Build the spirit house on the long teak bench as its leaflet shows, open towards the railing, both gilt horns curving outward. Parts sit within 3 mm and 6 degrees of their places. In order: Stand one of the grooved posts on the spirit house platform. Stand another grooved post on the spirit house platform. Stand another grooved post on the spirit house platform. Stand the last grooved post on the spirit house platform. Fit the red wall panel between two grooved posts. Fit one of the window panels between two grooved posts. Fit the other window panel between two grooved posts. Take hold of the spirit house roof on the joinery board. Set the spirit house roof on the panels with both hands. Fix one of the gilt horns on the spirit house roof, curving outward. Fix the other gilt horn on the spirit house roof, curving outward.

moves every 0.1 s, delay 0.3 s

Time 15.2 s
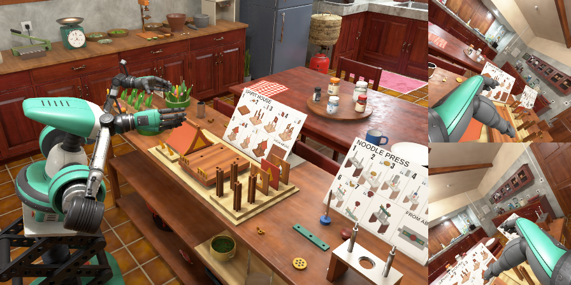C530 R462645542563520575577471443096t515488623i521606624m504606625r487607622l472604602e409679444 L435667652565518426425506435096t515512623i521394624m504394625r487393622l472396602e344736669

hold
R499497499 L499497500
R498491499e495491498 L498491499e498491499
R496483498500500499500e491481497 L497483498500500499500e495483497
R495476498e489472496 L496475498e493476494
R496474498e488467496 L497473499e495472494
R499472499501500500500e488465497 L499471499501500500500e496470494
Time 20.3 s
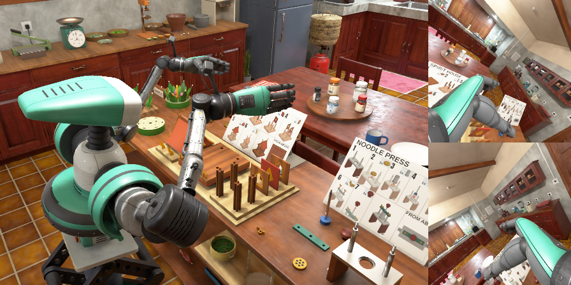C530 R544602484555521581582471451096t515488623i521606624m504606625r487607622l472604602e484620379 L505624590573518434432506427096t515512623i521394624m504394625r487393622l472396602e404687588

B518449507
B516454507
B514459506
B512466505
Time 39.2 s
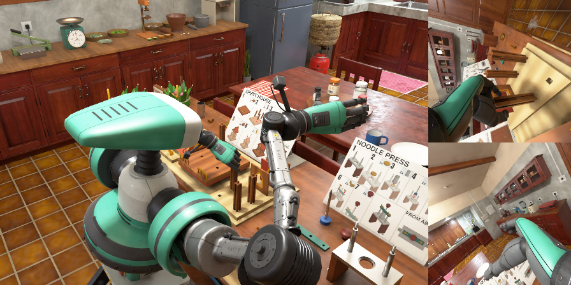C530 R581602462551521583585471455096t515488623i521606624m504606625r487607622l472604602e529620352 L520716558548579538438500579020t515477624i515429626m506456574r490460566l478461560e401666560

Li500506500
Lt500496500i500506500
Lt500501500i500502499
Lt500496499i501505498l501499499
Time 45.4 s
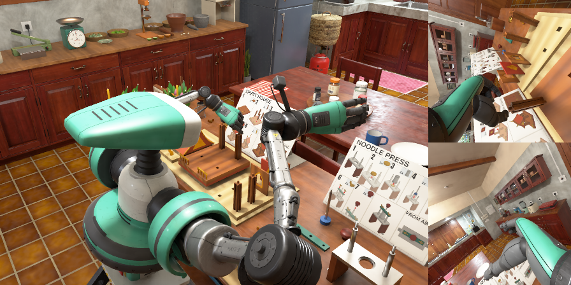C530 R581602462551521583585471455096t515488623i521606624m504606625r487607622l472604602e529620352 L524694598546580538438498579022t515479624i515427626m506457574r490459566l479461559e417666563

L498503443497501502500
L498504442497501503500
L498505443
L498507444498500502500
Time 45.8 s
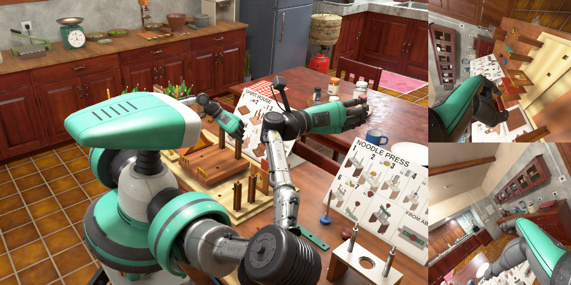C530 R581602462551521583585471455096t515488623i521606624m504606625r487607622l472604602e529620352 L523693575544582536438499578022t515479624i515427626m506457574r490459566l479461559e409663562

L498511446497500502500
L499514448497500502500
L499515453
L499514459499501501500
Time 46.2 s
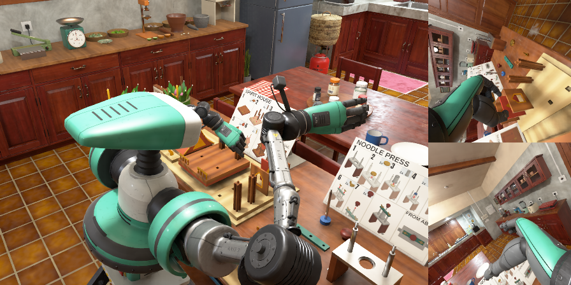C530 R581602462551521583585471455096t515488623i521606624m504606625r487607622l472604602e529620352 L523695551541585534438499579022t515479624i515427626m506457574r490459566l479461559e408664562

L499512468499501501500e508502502
L499509477499500501500
L499505487
hold
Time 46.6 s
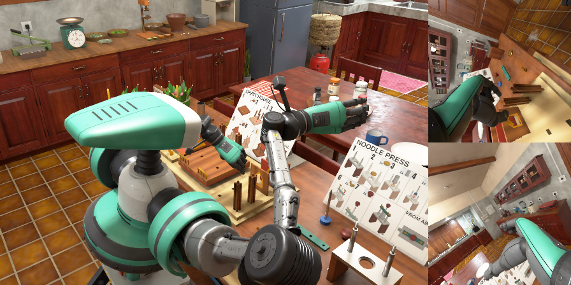C530 R581602462551521583585471455096t515488623i521606624m504606625r487607622l472604602e529620352 L522702530539586531439499579022t515479624i515427626m506457574r490459566l479461559e412666563

L500500499
hold
hold
hold
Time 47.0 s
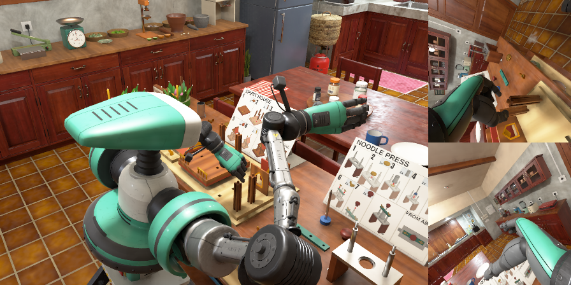C530 R581602462551521583585471455096t515488623i521606624m504606625r487607622l472604602e529620352 L522704525539587531438499579022t515479624i515427626m506457574r490459566l479461559e413666563

L500507500
L500516500499500500500
L500522500
L500522500
L500519500
L500514500
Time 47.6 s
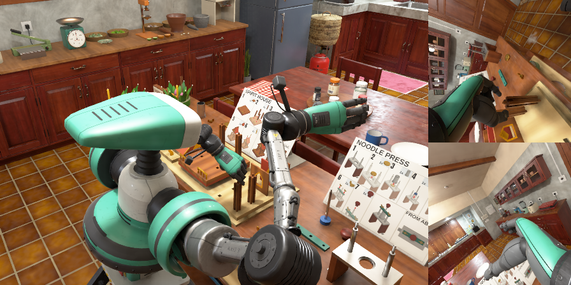C530 R581602462551521583585471455096t515488623i521606624m504606625r487607622l472604602e529620352 L522709525538587530438500579022t515479624i515427626m506457574r490459566l479461559e413668563

L500507500
hold
hold
Lt500497500i500504500
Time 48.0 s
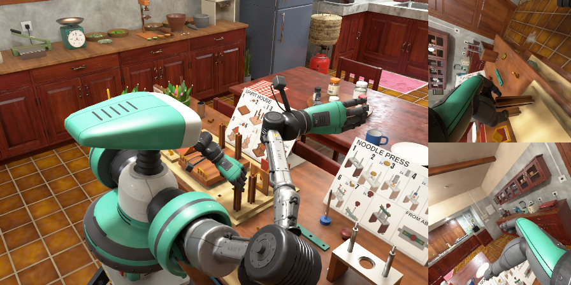C530 R581602462551521583585471455096t515488623i521606624m504606625r487607622l472604602e529620352 L522715525538587530438500579022t515479624i515427626m506457574r490459566l479461559e413670562

Lt500495500i500506500
Li500506500
Lt500496500i500506500
Lt500496500i500506500
Lt500496500i500506500
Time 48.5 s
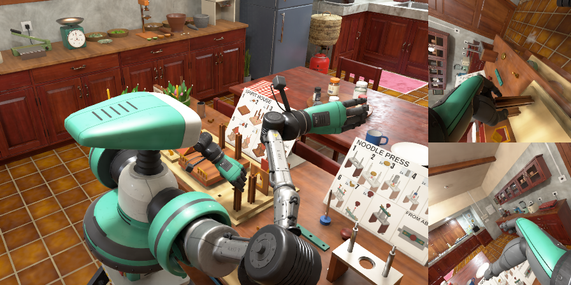C530 R581602462551521583585471455096t515488623i521606624m504606625r487607622l472604602e529620352 L522715525538587530438500579015t515475624i515432626m506457574r490459566l479461559e413670562

Lt500496500i500506500
Lt500500499i500503499
Lt500495499i501507498m500500499r500500499
Lt501490497i502511496m500500497r500500497l500500497
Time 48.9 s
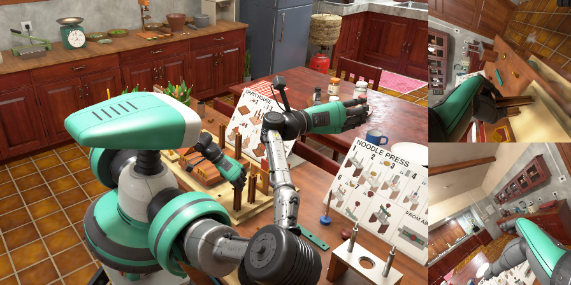C530 R581602462551521583585471455096t515488623i521606624m504606625r487607622l472604602e529620352 L522715525538587530438500579009t515471625i515438626m506457574r490459566l479461559e413670562

L500499500t501486497i502512496
L500492500t501487496m500500497r500500497
L500482500t501486496i502512496m500500497r500500497l501499498
L498473501m500500497l501499498
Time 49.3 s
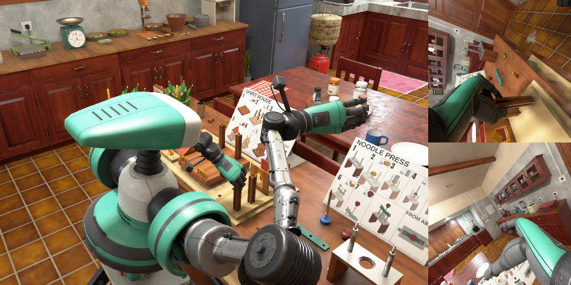C530 R581602462551521583585471455096t515488623i521606624m504606625r487607622l472604602e529620352 L522715525538587530438500579008t515471624i516440625m506456572r490459564l479460557e413670562

L497468503t501488497m500500497r500500497l501499498
L494463509m500500497l500500498
L491462517m500500497r500499497l500500498
L485473530
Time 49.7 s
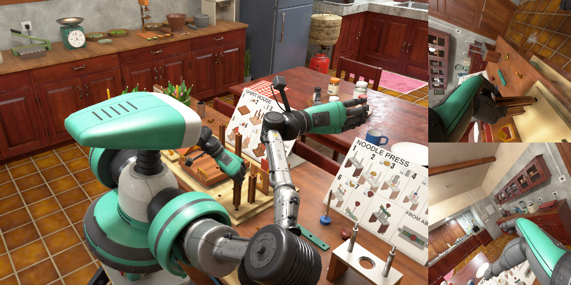C530 R581602462551521583585471455096t515488623i521606624m504606625r487607622l472604602e529620352 L522706526539587530438500579007t515470624i516440625m507456569r490459561l479460555e412667563

L481487541t501487496m500500497r500499497l500499498
L479498549
L479502551
L479504551t501488497m500499498r500499499
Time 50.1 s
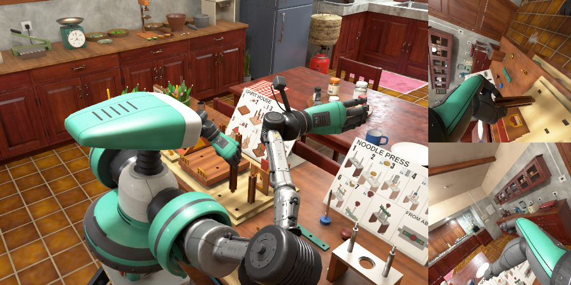C530 R581602462551521583585471455096t515488623i521606624m504606625r487607622l472604602e529620352 L516695537539587530438500579007t515470624i516440625m507456565r490459558l479459552e404662561

L479504550
L478504550
L478503551
L478504551
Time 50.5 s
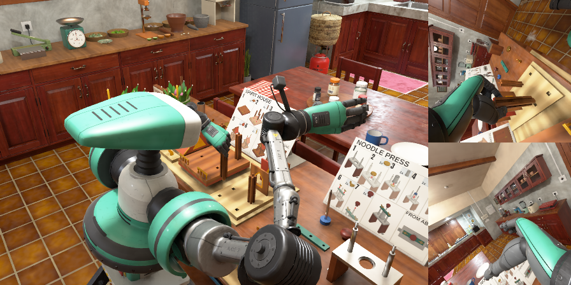C530 R581602462551521583585471455096t515488623i521606624m504606625r487607622l472604602e529620352 L508696555539587530438500579008t515470624i516440625m507455563r490458556l478459551e395660558

L479504551
L479504551
L479503550
L479503549
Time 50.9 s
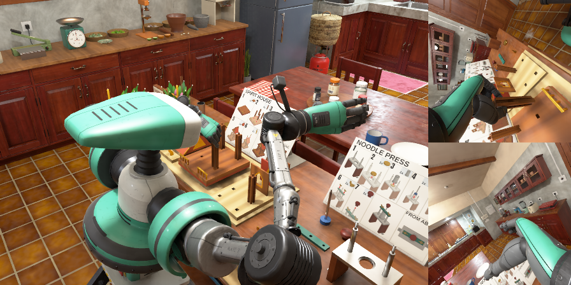C530 R581602462551521583585471455096t515488623i521606624m504606625r487607622l472604602e529620352 L498698578539587530438501579008t515470624i516440625m507455562r490458556l478459551e390658555

L480504547
L483503541
L486502534501500500500
L490501524
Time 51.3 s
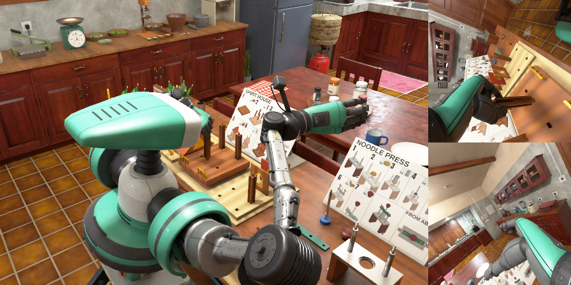C530 R581602462551521583585471455096t515488623i521606624m504606625r487607622l472604602e529620352 L490699596539587530439501579008t515470624i516440625m507455562r490458556l478459551e391659556

L493501516
Le503499502
L499500502
hold
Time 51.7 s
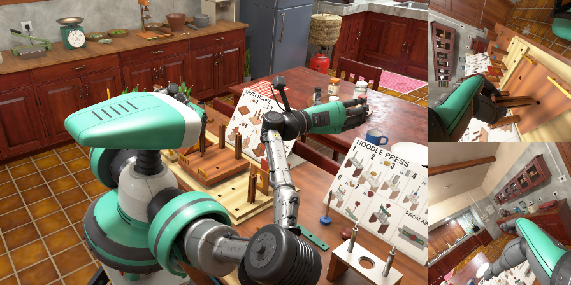C530 R581602462551521583585471455096t515488623i521606624m504606625r487607622l472604602e529620352 L485700609539587530439501579008t515470624i516440625m507455562r490458556l478459551e396661558

hold
hold
L500504500t502487496r500499499
L499508499501500500500
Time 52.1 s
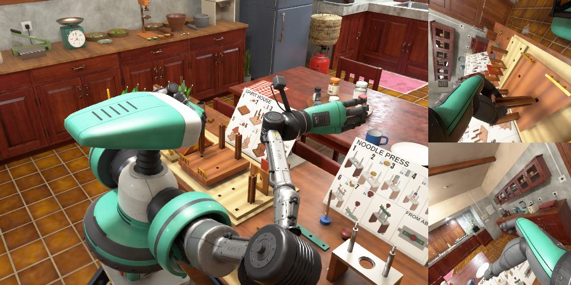C530 R581602462551521583585471455096t515488623i521606624m504606625r487607622l472604602e529620352 L485700610539587530439500579008t515470624i516440625m507455562r490458556l478459551e396661558

L499510499
L500509499
L500508500
L500508500
L500508500
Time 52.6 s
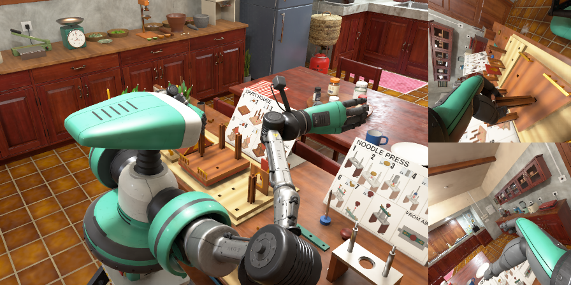C530 R581602462551521583585471455096t515488623i521606624m504606625r487607622l472604602e529620352 L484703610539587531439499579008t516470624i516440625m507455562r490457556l478459551e395661558

L500508500
L500505500
hold
hold
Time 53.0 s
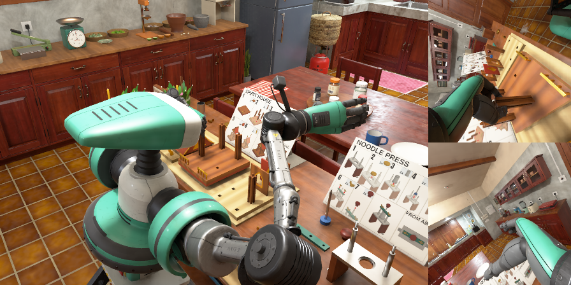C530 R581602462551521583585471455096t515488623i521606624m504606625r487607622l472604602e529620352 L484707610539587531439499579008t516470624i516440625m507455562r490457556l478459551e395661558

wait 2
Lt501494498i501506498
Lt500501500i500501500
Li500499500
Lt500501500i500499500
Lt500501500i500498500
Lt500503500i499498500
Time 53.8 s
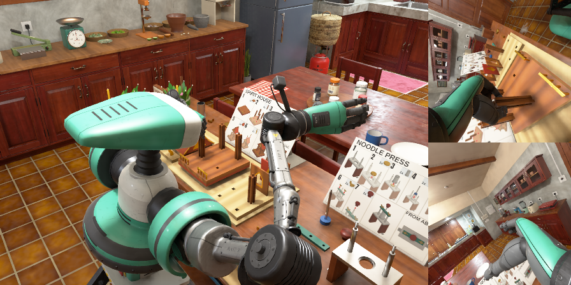C530 R581602462551521583585471455096t515488623i521606624m504606625r487607622l472604602e529620352 L484708610539587531439499579010t515472624i516439626m507455562r490457556l478459551e395661558

Lt500509500i499489499m500501504r500502504l500501502
Lt500507500l500502505
Lt500503500i500493500m500501508r500502507
Lm500501507
L499495499m500500506r500500504l501500502
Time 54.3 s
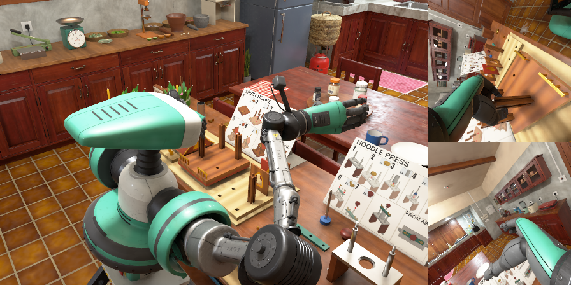C530 R581602462551521583585471455096t515488623i521606624m504606625r487607622l472604602e529620352 L484708610539587531439499579016t515476624i515435625m507455563r490458556l478459552e395661558

L498486498m499500504r500500502
L497475497r500500502l500500502
L497466495m500500501l500500502
L504467486501500499500r500500501
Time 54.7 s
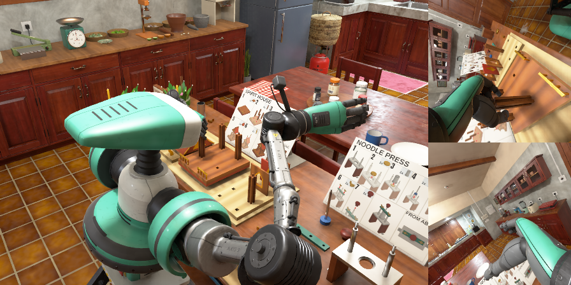C530 R581602462551521583585471455096t515488623i521606624m504606625r487607622l472604602e529620352 L484707610539587531439499579022t515479624i515427625m507457573r490459564l479461557e395661557

L516476472
L526488461501500498500
L532497455501500498500
L534502454501500498500
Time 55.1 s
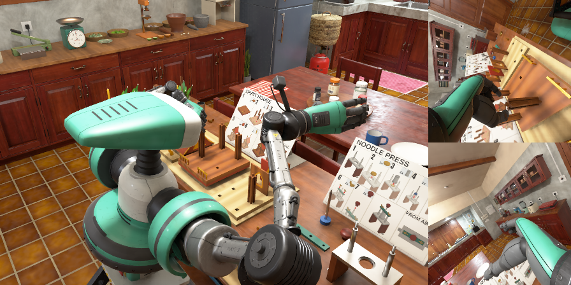C530 R581602462551521583585471455096t515488623i521606624m504606625r487607622l472604602e529620352 L485694606540586532438499579022t515479624i515427625m506457574r490460565l479461559e392659556

L534503453501500498500
L534502453501500497500
L534502453501500497500
L534502453501500497500e514503507
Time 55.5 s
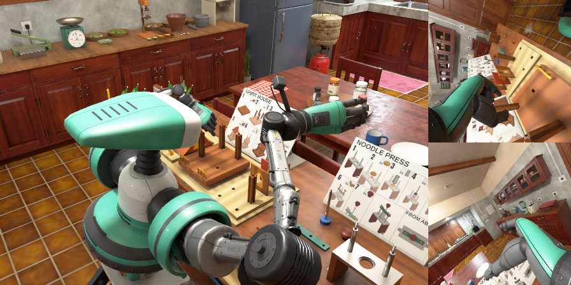C530 R581602462551521583585471455096t515488623i521606624m504606625r487607622l472604602e529620352 L498693588541585534438499579022t515479624i515427625m506457574r490460566l479461559e392659556

L534503454501500498500
L533505455502500498500
L532509455501501498500
L531511457501501497500
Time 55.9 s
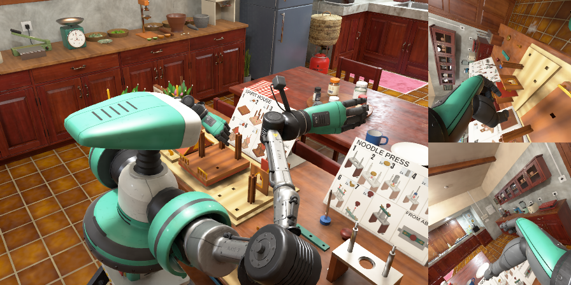C530 R581602462551521583585471455096t515488623i521606624m504606625r487607622l472604602e529620352 L511694571544583535438500578022t515479624i515427625m506457574r490460566l479461559e396660558

L531514458
L528515462501500498500e529508506
L524513467
L518510474501500498500
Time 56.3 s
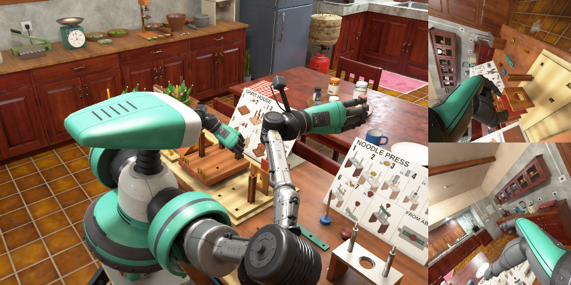C530 R581602462551521583585471455096t515488623i521606624m504606625r487607622l472604602e529620352 L524697553546581536438500579022t515479624i515427625m506457574r490460566l479461559e406664561

L513507481501500499500
L508504489
hold
hold
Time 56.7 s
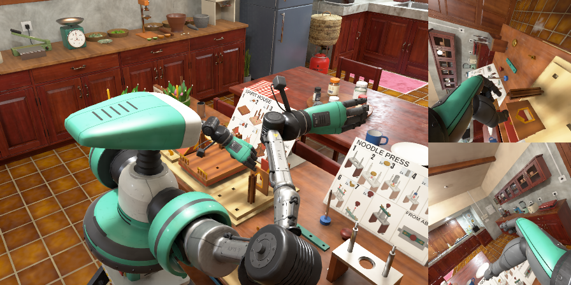C530 R581602462551521583585471455096t515488623i521606624m504606625r487607622l472604602e529620352 L535703538548580537438500579022t515479624i515427625m506457574r490459566l479461559e419668563

hold
hold
hold
L500508500
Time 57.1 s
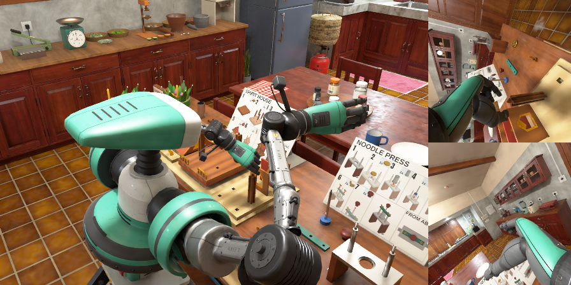C530 R581602462551521583585471455096t515488623i521606624m504606625r487607622l472604602e529620352 L537704537548579538438500579022t515479624i515427625m506457574r490460566l479461559e421668563

L500517500500500499500
L500523501
L500523501
L500520500
L500514499
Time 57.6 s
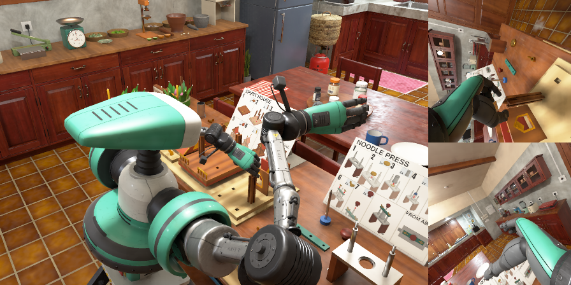C530 R581602462551521583585471455096t515488623i521606624m504606625r487607622l472604602e529620352 L537709537548579538438500579022t515479624i515427625m506457574r490459566l479461559e420670563

L500507500
L500502500
hold
hold
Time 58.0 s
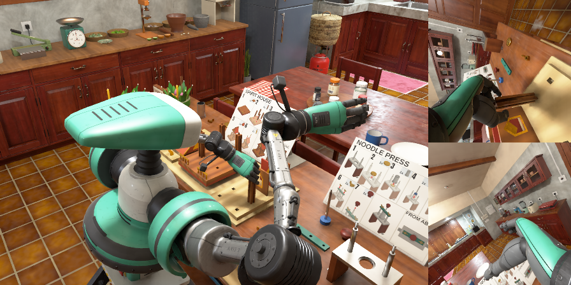C530 R581602462551521583585471455096t515488623i521606624m504606625r487607622l472604602e529620352 L537715537548579538438500579022t515479624i515427625m506457574r490460566l479461559e420672563

Lt500496500i500505500
hold
Li500505500
Lt500497501i500505500
Li500505500
Lt499496500i500506500
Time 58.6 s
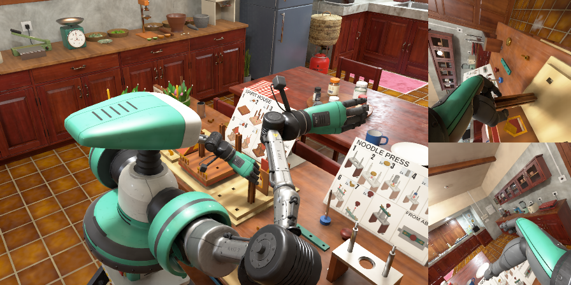C530 R581602462551521583585471455096t515488623i521606624m504606625r487607622l472604602e529620352 L537716537548579538438500579016t516475624i515431626m507457574r490460566l479461559e420672563

Lt499494500i500506500
Lt500494500i501506500
Lt500498499i500503499
Lt501494498i501507497m500500499r500500499l500500499
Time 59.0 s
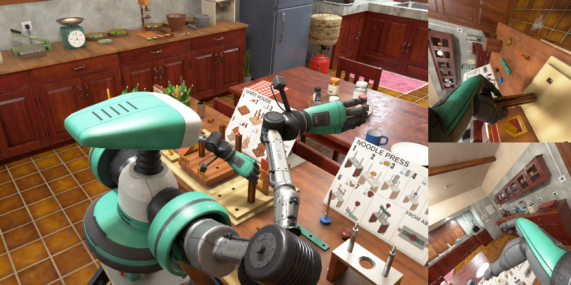C530 R581602462551521583585471455096t515488623i521606624m504606625r487607622l472604602e529620352 L537716537548579538438500579011t515473625i515437626m507457574r490460566l479461559e420672563

Lt502490497i502511496m500500497r500500497l500500497
Lt502488496i502511496l501500497
L500495500t501487497i502511497m500500497r500500497
L500487500m500500497r500500497l501499498
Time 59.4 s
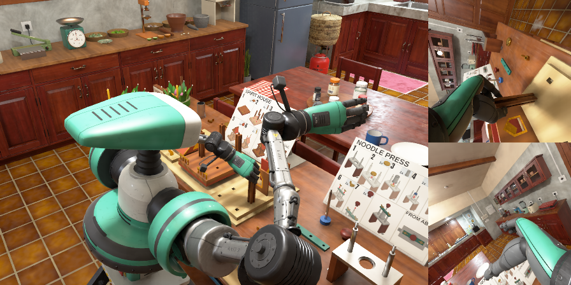C530 R581602462551521583585471455096t515488623i521606624m504606625r487607622l472604602e529620352 L537716537548579538438500579008t515471625i516440625m507457574r490459565l478461558e420672563

L499477501m500500497l500500498
L498470502t501489497m500500497r500500497l500500498
L495464506t501491497i501510496m500500497l500500498
L491461512t500495498i500506498m500500497r499499497l500499498
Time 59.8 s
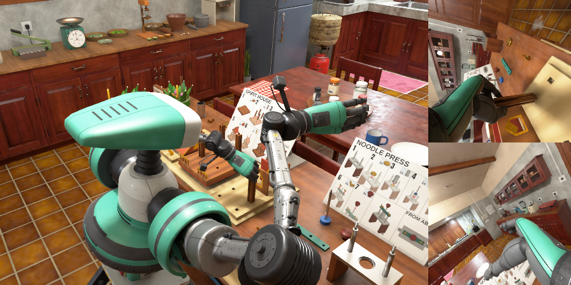C530 R581602462551521583585471455096t515488623i521606624m504606625r487607622l472604602e529620352 L537712537548579538438500579007t515470624i516439626m507457570r491460561l479460555e420671563

L484468522r499499499
L477482534t501493499m500499499r499498499
L471495543t501492498i501507498m500499499
L469503546t501490498i501509498m500499499r500499499l500499499
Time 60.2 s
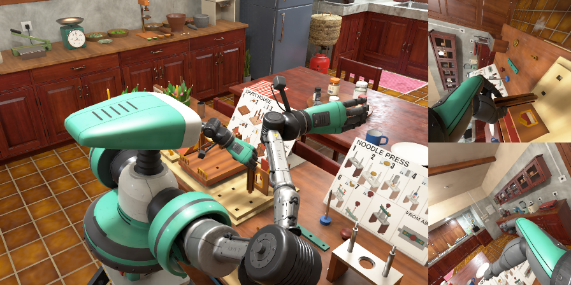C530 R581602462551521583585471455096t515488623i521606624m504606625r487607622l472604602e529620352 L534698540549579538438500579008t515471624i516440625m507456566r490459558l479460553e416666563

L469506546m500499498r500499499
L470507546500499501500
L470506546r500499499
L470506545
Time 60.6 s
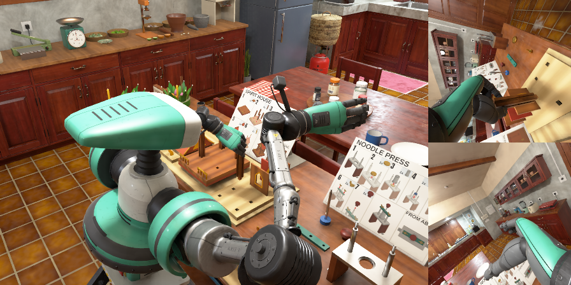C530 R581602462551521583585471455096t515488623i521606624m504606625r487607622l472604602e529620352 L524696555549579538438500579008t515470624i515439625m507455565r490458557l478459552e405664561

L473505541
L477505534t501494499i501506498
L482504526m500501501r500501501l500500501
L487503518m500501502l501501501
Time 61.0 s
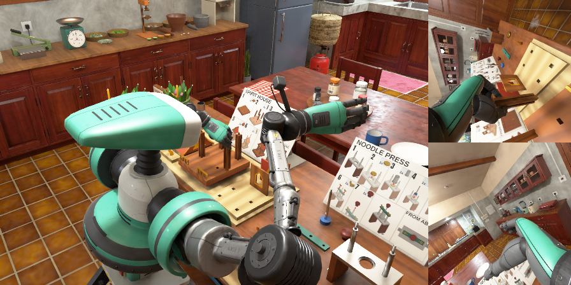C530 R581602462551521583585471455096t515488623i521606624m504606625r487607622l472604602e529620352 L511698574548579538438500578008t515470624i515440626m507455563r490457556l478458551e394661557

L493501511r500501502
L497500505
hold
hold
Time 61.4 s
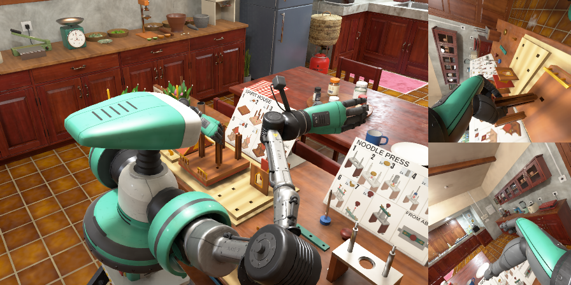C530 R581602462551521583585471455096t515488623i521606624m504606625r487607622l472604602e529620352 L503700585548579538438500578008t516471625i516440626m507456564r490458557l478459552e391659556

hold
hold
L501504499501500500500
L501508498502501501500
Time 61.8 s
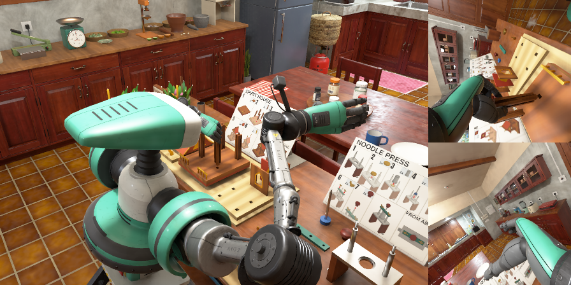C530 R581602462551521583585471455096t515488623i521606624m504606625r487607622l472604602e529620352 L503700586548579538438500578008t516471625i516439626m507456565r490458558l479459552e391659555

L500510498
L500509499
L500509500
L500509500
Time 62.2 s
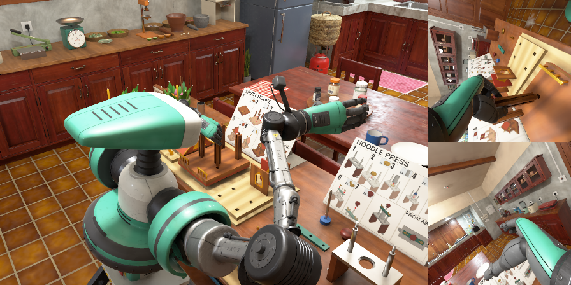C530 R581602462551521583585471455096t515488623i521606624m504606625r487607622l472604602e529620352 L503703586547579539438498579008t516471625i516439626m507456565r490458558l479459552e391659556

L500508500
L500508500
hold
hold
